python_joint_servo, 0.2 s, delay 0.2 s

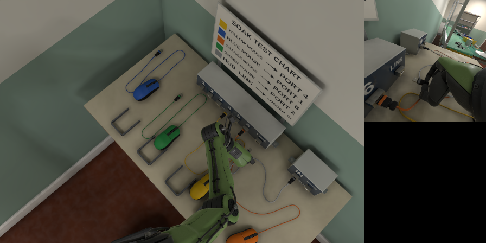R joints 9 37 65 -102 148, 322 -575 22, 7 -31 -95, -92 -39 6, 3, tips 18 34 106, 18 58 108, 7 45 63, -10 43 56. Torso joints 796. Base. Camera 65 -237 1376, 33 -11 -94, -34 -94 -1
arm.servo_j([0.150, 0.644, 1.137, -1.782, 2.579])
arm.gripper.move(0.003)
arm.move_thumb(0.018, 0.034, 0.106)
arm.move_index(0.018, 0.058, 0.108)
arm.move_middle(0.007, 0.045, 0.063)
arm.move_ring(-0.010, 0.043, 0.056)
torso.move(0.796)
base.move(0.000, 0.000, 0.000)

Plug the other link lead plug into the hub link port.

arm.servo_j([0.147, 0.647, 1.137, -1.767, 2.592])
arm.gripper.move(0.000)
arm.move_thumb(0.019, 0.042, 0.102)
arm.move_index(0.021, 0.048, 0.102)
arm.move_middle(0.007, 0.045, 0.062)
